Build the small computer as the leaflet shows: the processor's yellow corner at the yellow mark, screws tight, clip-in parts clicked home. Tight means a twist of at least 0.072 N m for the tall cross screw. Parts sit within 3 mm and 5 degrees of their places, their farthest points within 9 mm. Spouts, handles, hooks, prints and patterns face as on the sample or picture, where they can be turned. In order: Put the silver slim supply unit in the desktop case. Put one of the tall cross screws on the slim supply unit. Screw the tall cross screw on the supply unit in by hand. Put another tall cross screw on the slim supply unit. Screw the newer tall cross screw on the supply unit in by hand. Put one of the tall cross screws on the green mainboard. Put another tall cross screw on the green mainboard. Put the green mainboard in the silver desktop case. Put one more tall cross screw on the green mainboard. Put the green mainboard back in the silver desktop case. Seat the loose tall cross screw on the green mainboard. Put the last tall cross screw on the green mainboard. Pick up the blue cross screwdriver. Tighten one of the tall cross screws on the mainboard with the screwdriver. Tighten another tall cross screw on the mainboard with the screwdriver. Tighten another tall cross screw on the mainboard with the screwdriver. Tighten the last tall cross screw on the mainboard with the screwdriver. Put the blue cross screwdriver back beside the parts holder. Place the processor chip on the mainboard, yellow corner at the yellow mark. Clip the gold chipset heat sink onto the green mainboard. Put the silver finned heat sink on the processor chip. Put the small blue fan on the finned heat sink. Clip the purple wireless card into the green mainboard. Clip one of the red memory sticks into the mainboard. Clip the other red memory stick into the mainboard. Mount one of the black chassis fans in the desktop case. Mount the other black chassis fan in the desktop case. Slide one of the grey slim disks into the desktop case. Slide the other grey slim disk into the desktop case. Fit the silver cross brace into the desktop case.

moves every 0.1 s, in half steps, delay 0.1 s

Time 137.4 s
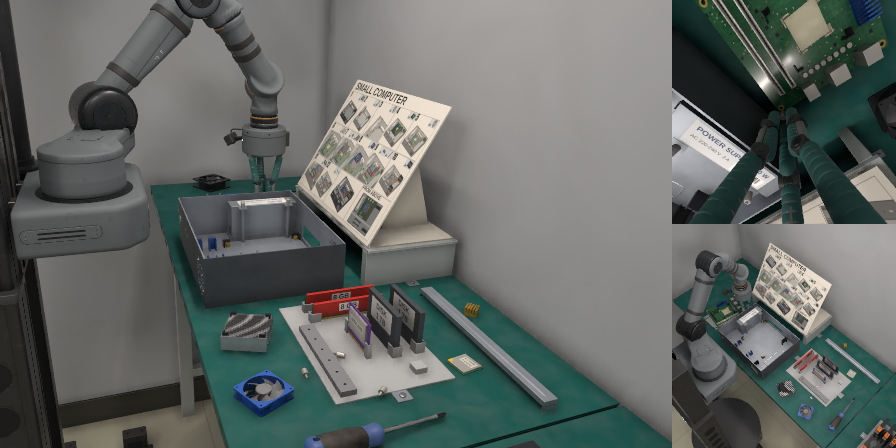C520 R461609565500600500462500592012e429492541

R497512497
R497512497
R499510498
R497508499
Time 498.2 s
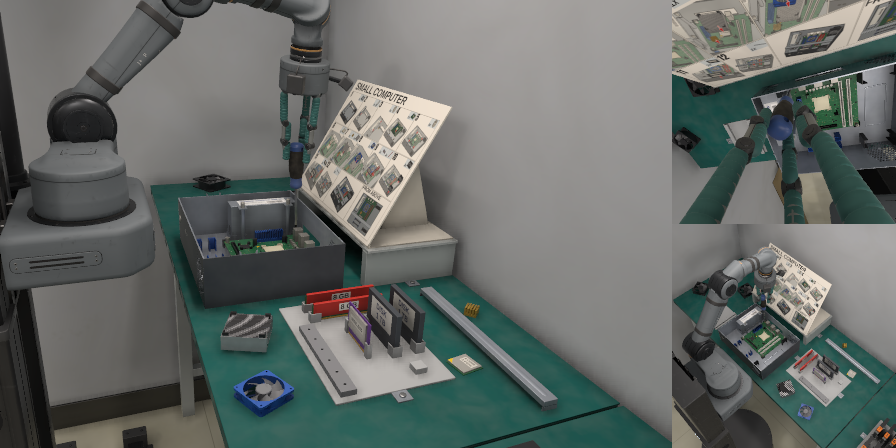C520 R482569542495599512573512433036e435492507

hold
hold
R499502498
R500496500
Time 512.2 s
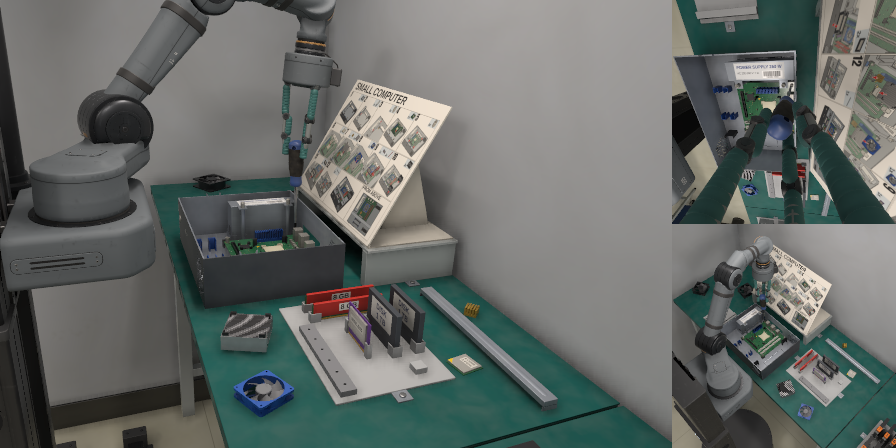C520 R482568543492599490536513592035e442490515

R496500501500386500500
R496498500500384500500
R495498498500384500500
R497498497497386499500
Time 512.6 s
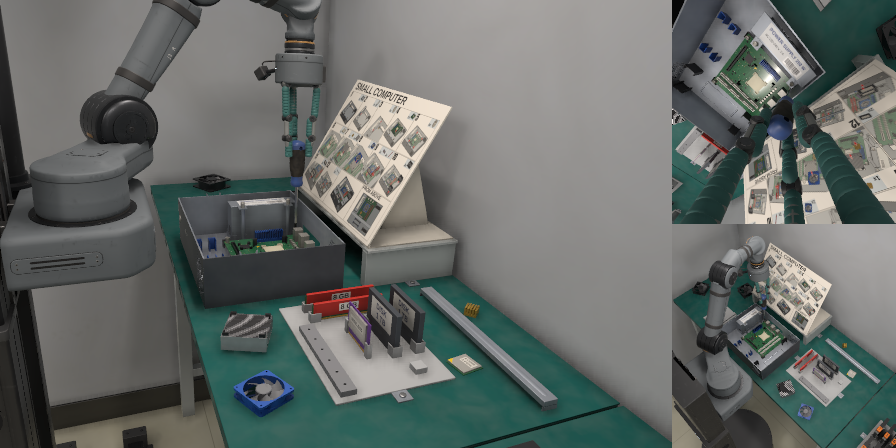C520 R481568544503599487454513588035e438487514

R497500497497386499500e467484483
R497500499500384500500
R497498497500384500500
R500498496498386501500
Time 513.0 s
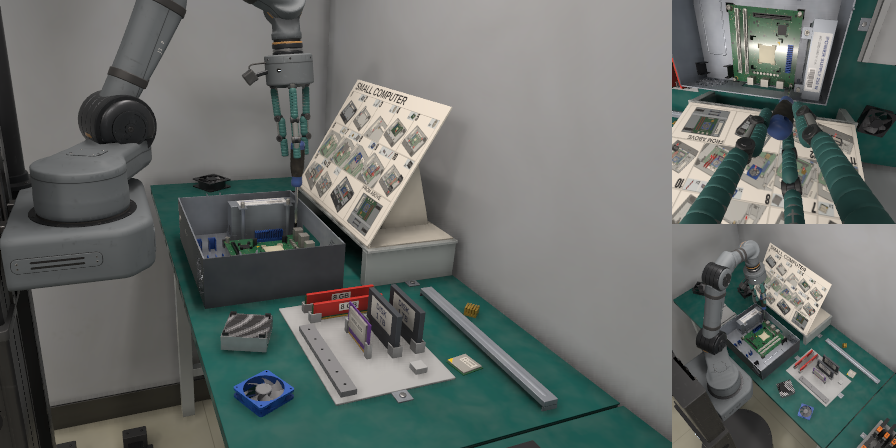C520 R481568543512599493403513522035e431482510

R500498496498386501500
R501498497498384501500
R500498496500392500500e499490477
R501500497500432500500
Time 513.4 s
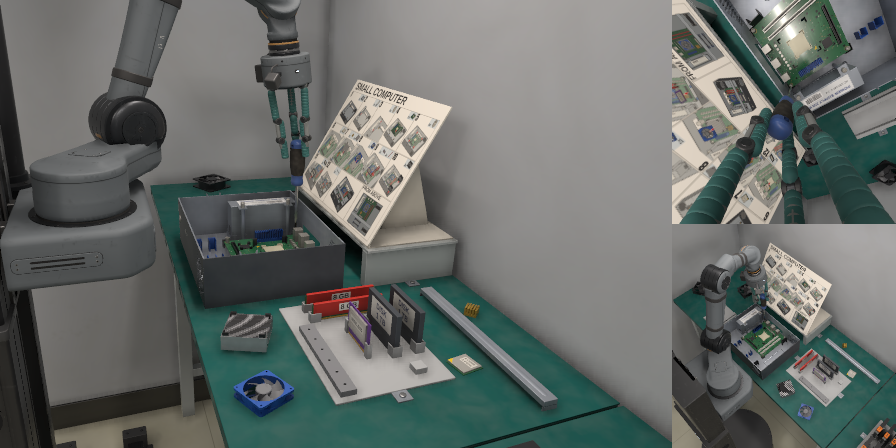C520 R481568542513599503419513442035e429479503

hold
hold
R500500500500500500500
hold
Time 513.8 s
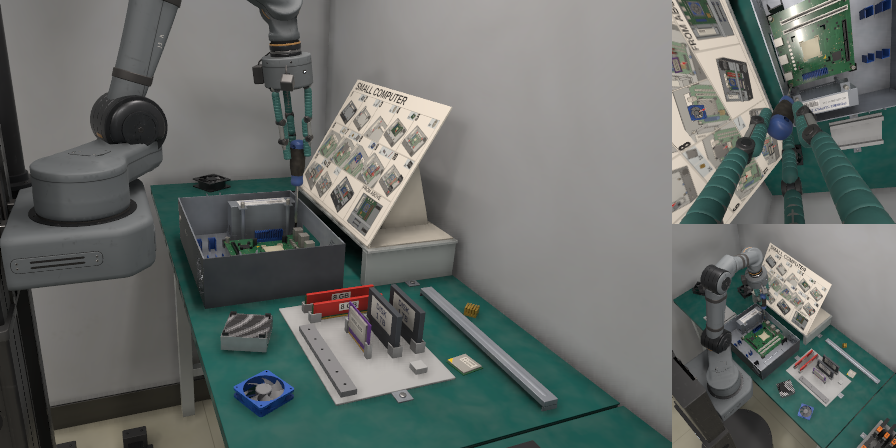C520 R481568542512599506432513428035e429478502

hold
hold
R500508500
R500514500500508500500
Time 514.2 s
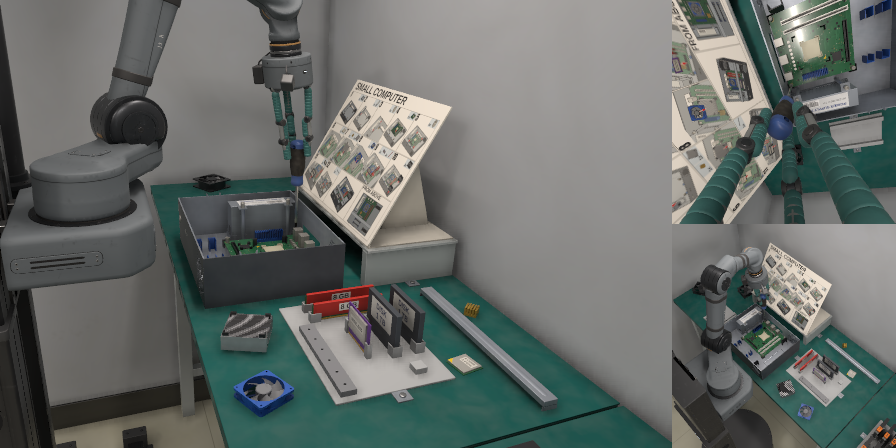C520 R481568542512599506432513428035e429478502

R498512501500546500500
R498504501500590500500
R499504503498612501500
R500504504499616503500
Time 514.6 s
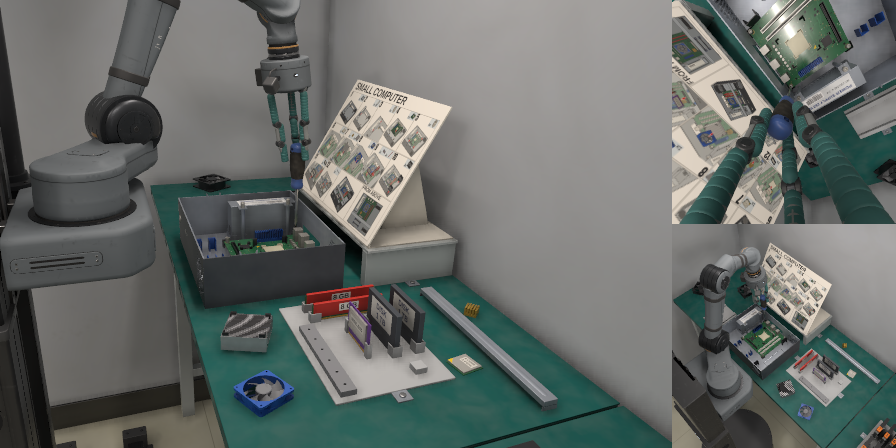C520 R481569542514599501408513463035e428479504

R503504501501616502500
R502504499500618500500
R502504499500618500500
R503504501500616500500e524526527
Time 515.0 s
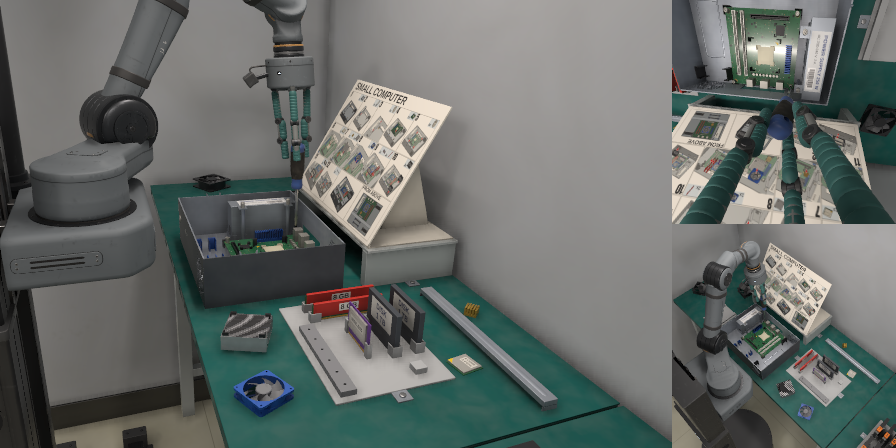C520 R481569543509599491412513545035e432483511

R504504499500618500500
R504504499500618500500
R505504496500618500500
R505504496501616502500
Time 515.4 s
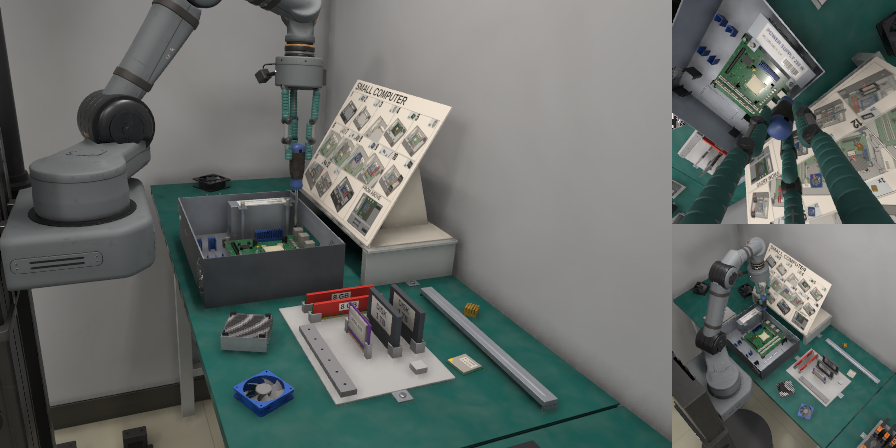C520 R482569544500599487477512596035e438487515

R503504497501616502500
R503504497498618501500
R503504497498618501500e510514494
R502504495500618500500
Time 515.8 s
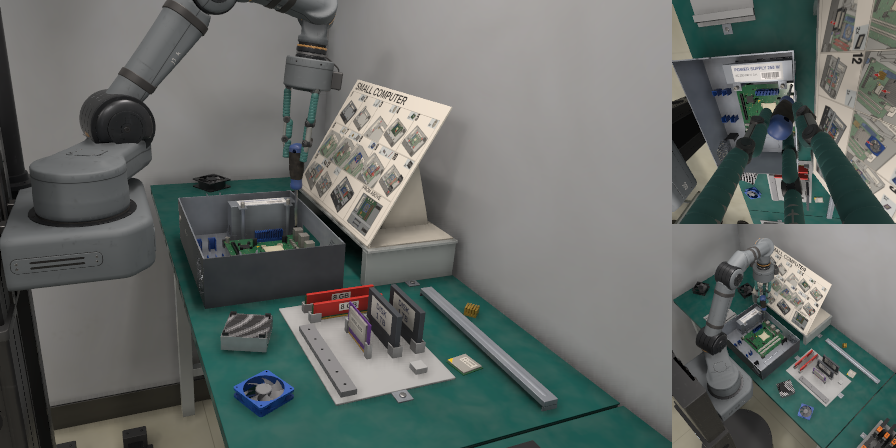C520 R482569543490599492558512581035e443490515

R500504496500616500500
R500504496498616501500
R501504497498616501500
R500504496498618501500
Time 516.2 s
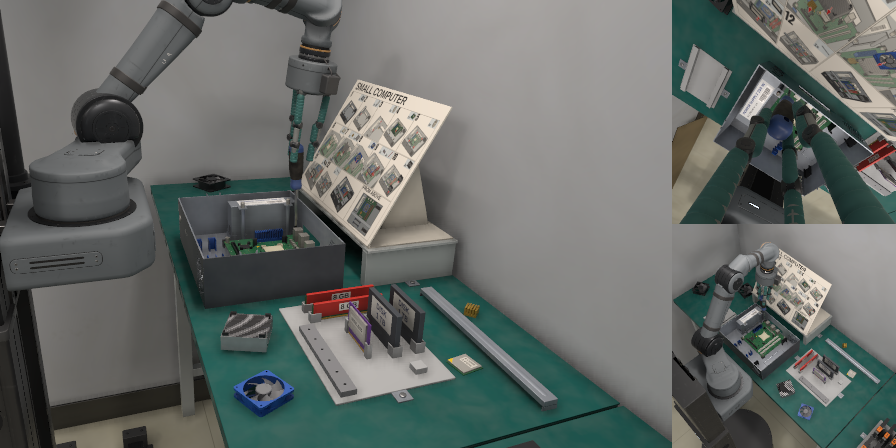C520 R482569542487599504599512509035e442491511

R500504496498618501500e467502481
R499504496498610501500
R499504498498568501500
hold
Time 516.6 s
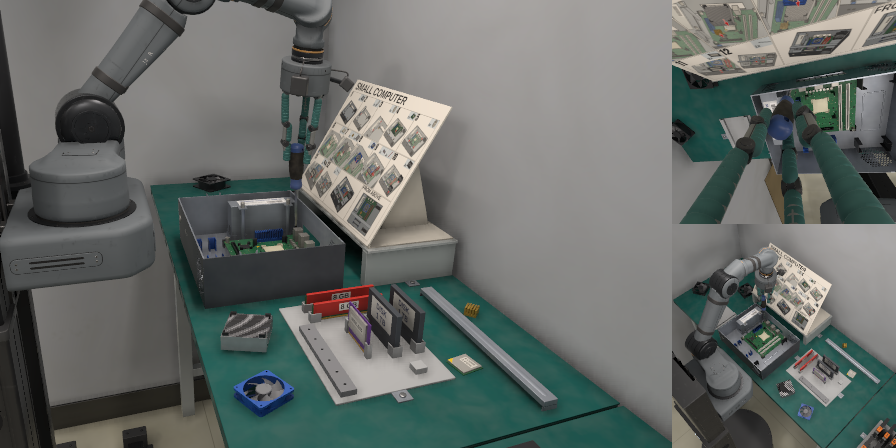C520 R482570542494599512576513436035e436490507

R502504499498504501500
hold
hold
R499504498497500499500
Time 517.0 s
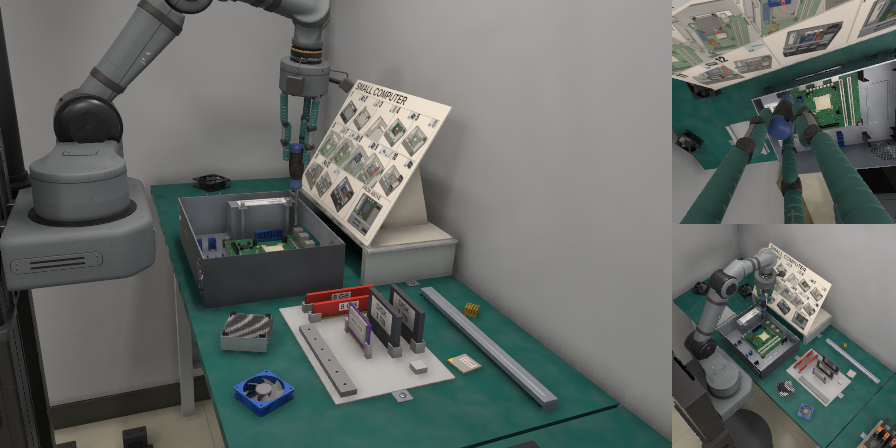C520 R482570542494599512573513432035e435490506

R502502499
R501498497
R501490497498496501500
R502488499497462499500
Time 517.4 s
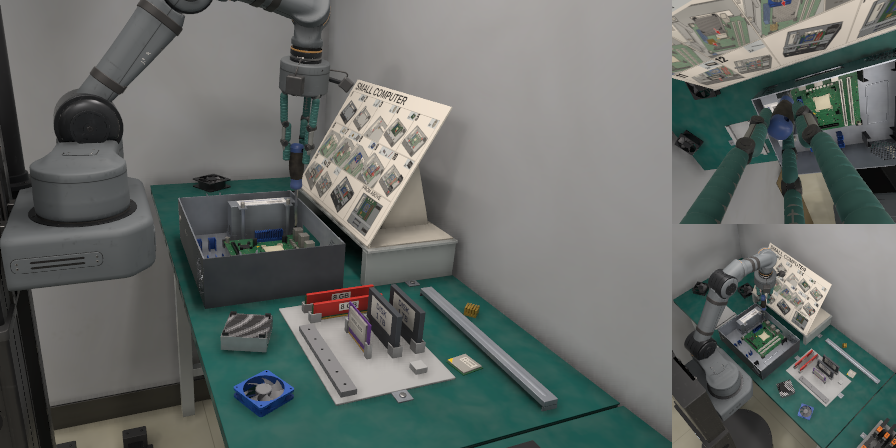C520 R482569542494599512573512432035e435490506

R501492502497416499500
R502500506498390501500
R502502506501384502500
R501500504500384500500
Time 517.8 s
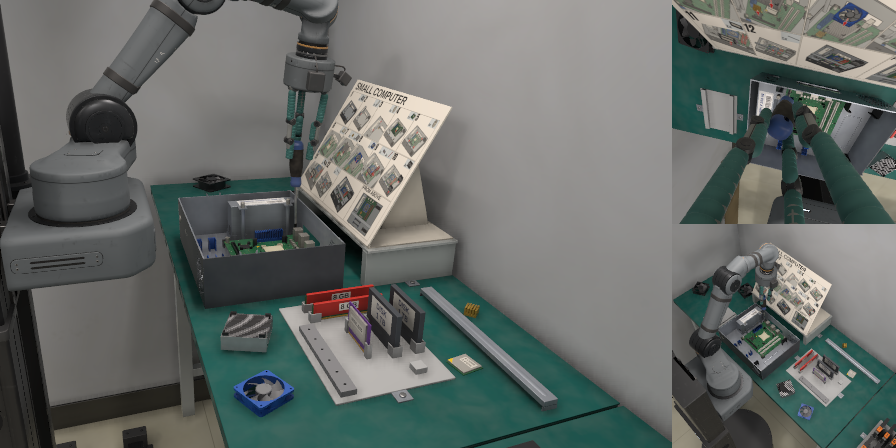C520 R483568542489599504598512487035e439490509

R499500503502386499500
R497500503500386500500e507502519
R499500503500384500500
R498500505500384500500
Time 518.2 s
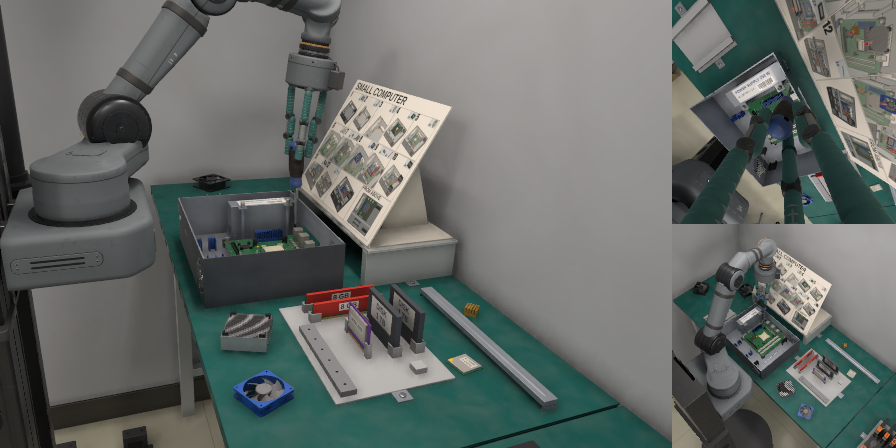C520 R482568543488599494575513565035e443490513

R497500503500384500500
R496500501500384500500
R496500501500384500500e475490502
R497498499500386500500
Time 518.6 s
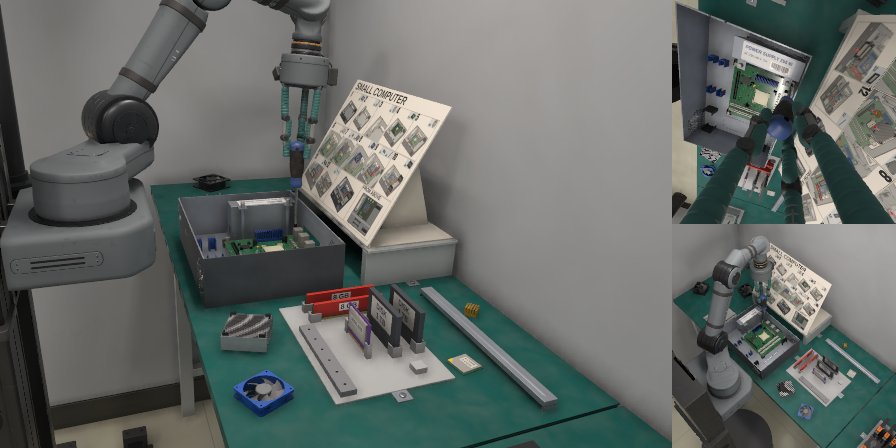C520 R482568543497599487499513599035e441488515

R496498500500386500500
R496498500500386500500
R497500499498384501500
R497498497498384501500
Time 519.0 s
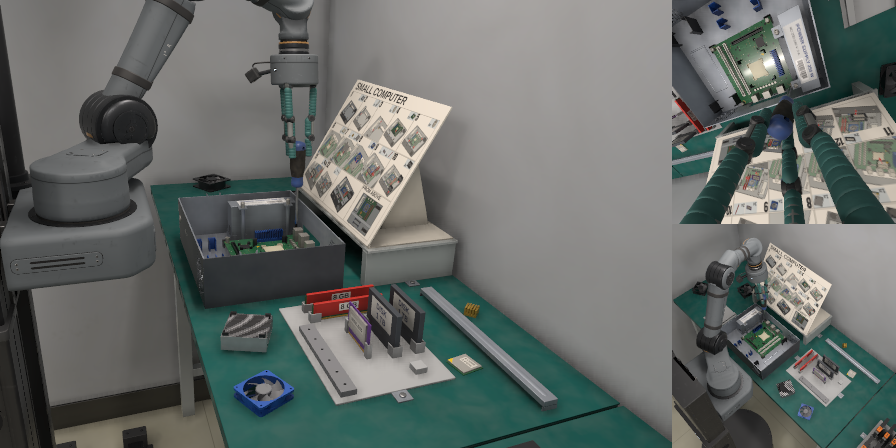C520 R481568543508599489425513564035e434485513

R499498496500384500500
R500498496500384500500e478484472
R500498496500386500500
R499500496497386499500
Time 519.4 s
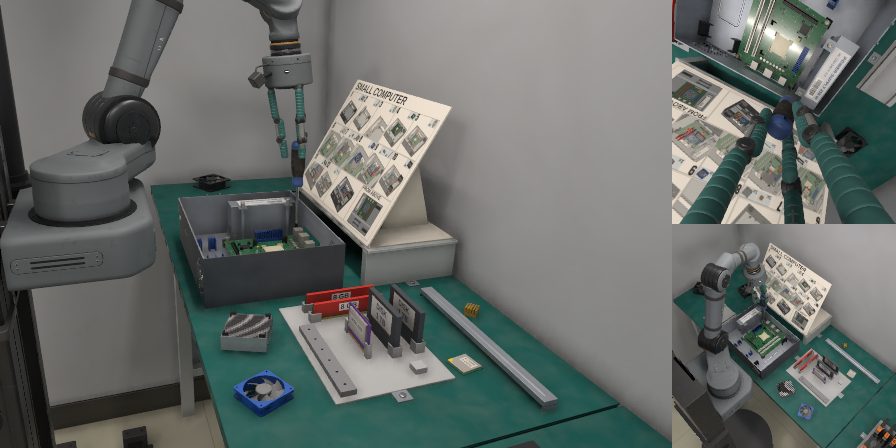C520 R481568542513599498402513485035e429480507

R501500497497388499500
R501498497500422500500
R502498499500468500500
R500500500
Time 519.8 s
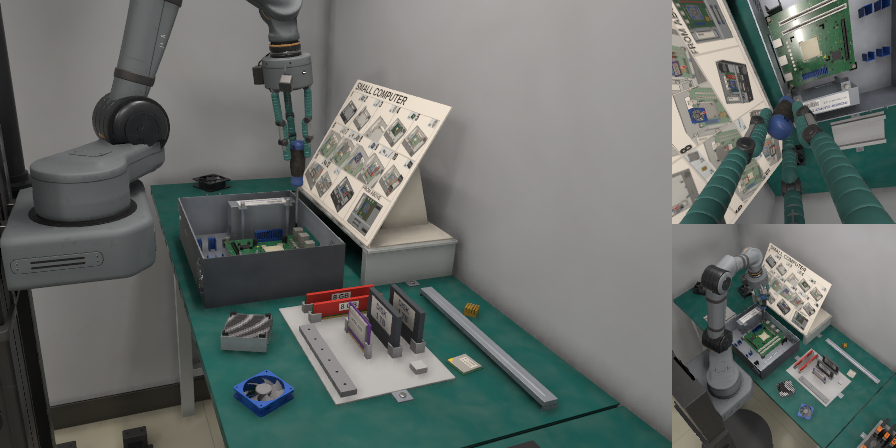C520 R481568542512599506432513428035e429478501

hold
R500500500500500500500
hold
R500500500
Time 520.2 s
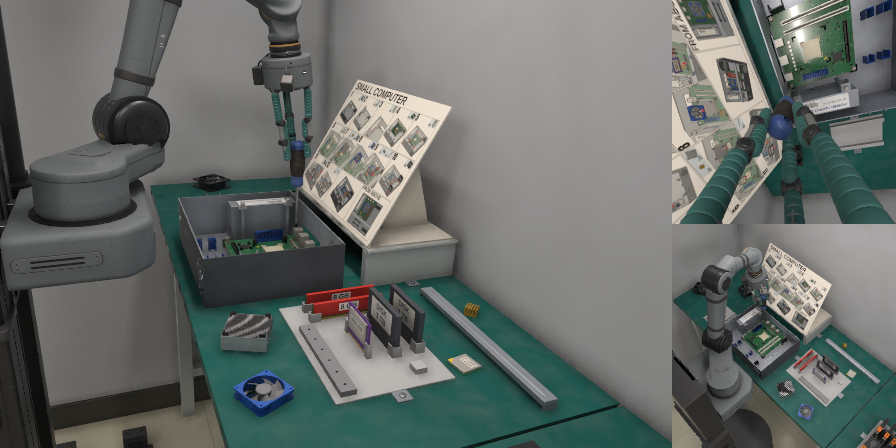C520 R481568542512599506432513427035e429478501

R499502503
R497506503
R498510501500502500500
R500510500500534500500
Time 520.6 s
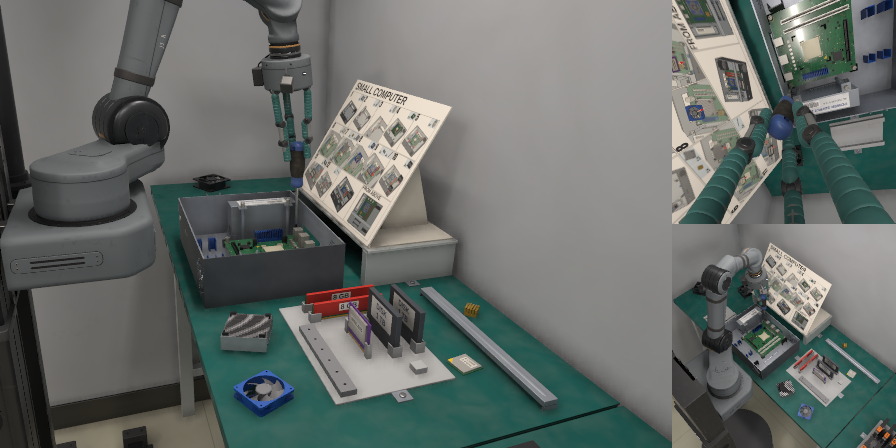C520 R481569542512599506432513427035e429478502

R499506503501580502500
R499504503500606500500
R500504504500614500500
R501504502500616500500
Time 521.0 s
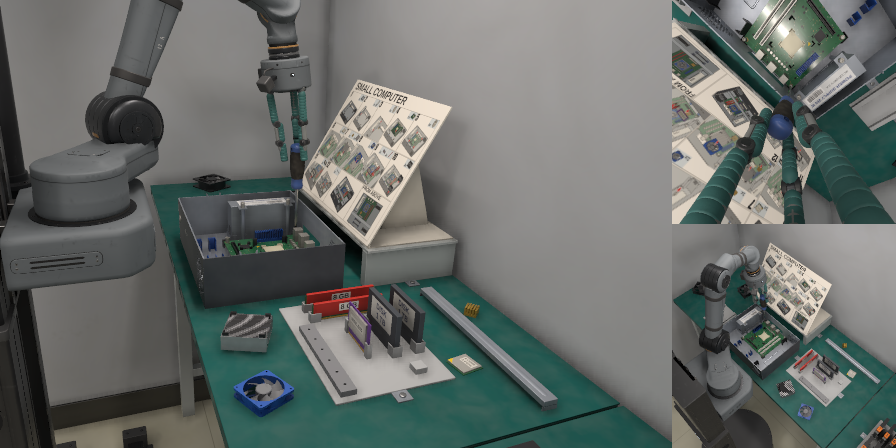C520 R480570543514599498404513477035e429479505

R503504501503616501500
R502504499502616499500e518524529
R503504501500618500500
R503506501500618500500
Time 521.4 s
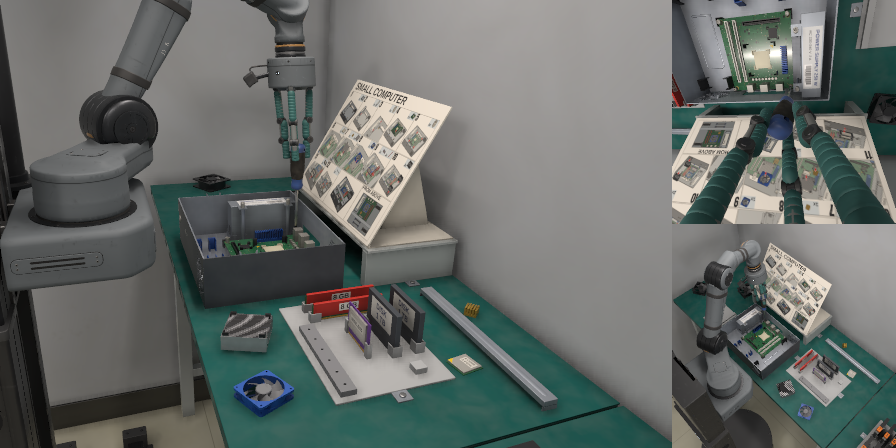C520 R481569544508599489419513557035e433483512

R504506499500616500500
R503506497501616502500
R503506497501616502500
R503506497500618500500
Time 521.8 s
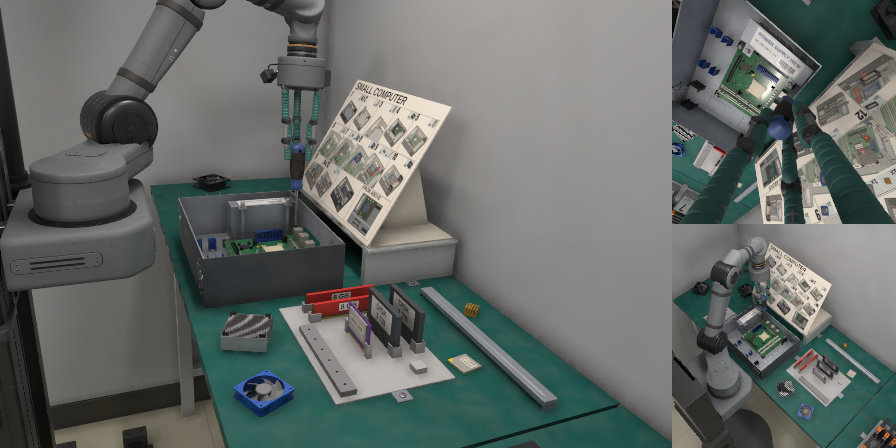C520 R482569544498599487490513599035e439488515

R501506497500616500500
R501504497500616500500e509514494
R503504497501618502500
R500504496501618502500
